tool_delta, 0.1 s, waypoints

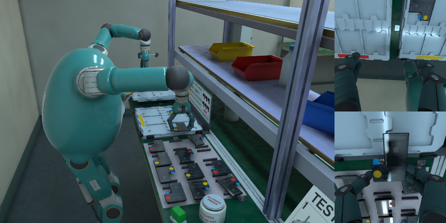R 78 650 1266, 2 100 1, 97 -2 24, 71, tips 0 -47 145, 12 41 146, -12 41 146. L -126 497 1678, 0 100 1, 23 1 -97, 126, tips 0 75 145, 12 -74 147, -12 -74 147. Base. Camera 709, 1 40 91, 100 -1 0

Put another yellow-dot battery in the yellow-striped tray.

R577478500499500500486t500510500i500492499m500492499 L500500500499500500499t500500501i500500500m500501500 B499500500
